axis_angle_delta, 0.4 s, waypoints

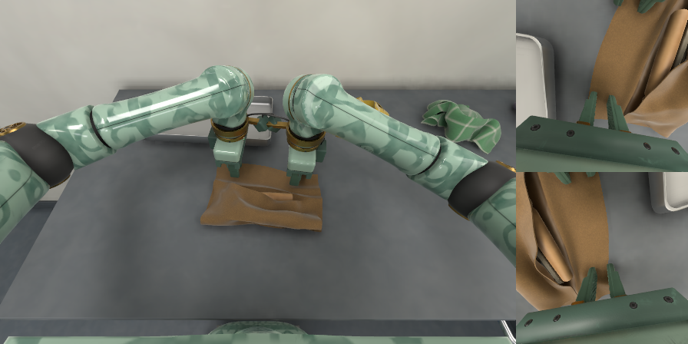R 455 -85 874, 0 0 -100, 99 -15 0, 20. L 478 52 874, 0 0 -100, -99 14 0, 20. Base. Head 0 55. Camera 156 0 1317, 57 0 -82, 0 -100 0

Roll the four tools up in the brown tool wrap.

right position: 0.7 -0.1 -0.2; rotation: -0.61 0.43 0.67 0.1; gripper: 2.6
left position: 0.7 0.0 -0.2; gripper: 2.6
base: 0.0 0.0 0.0
